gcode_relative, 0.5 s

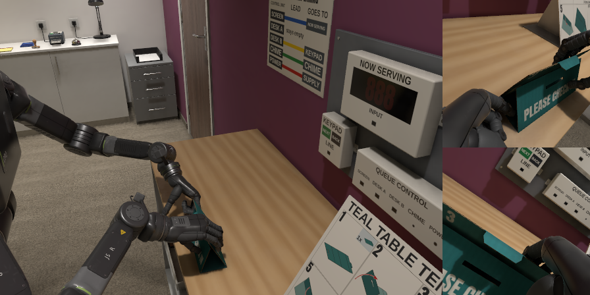R 487 -178 52, 41 3 -91, 91 -8 40, 35, tips 15 22 124, 21 71 125, 5 71 125, -13 72 122, -28 74 109. L 460 -22 20, -41 -60 -69, -88 46 12, 68, tips 15 12 123, 15 -97 126, 6 -43 74, -10 -40 67, -21 -39 60. Base. Camera 305 -856 695, 29 84 -46, 94 -34 -3

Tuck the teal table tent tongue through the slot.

T1 G91 G1 X2.0 Y-0.6 Z-4.2 A0.0 B0.0 C0.0 S32.6
T1 M100 (middle) -1.2 -0.4 -0.5
T2 G91 G1 X0.0 Y0.0 Z0.0 A0.0 B0.0 C0.0 S64.9
T2 M100 (index) 1.0 0.4 0.1
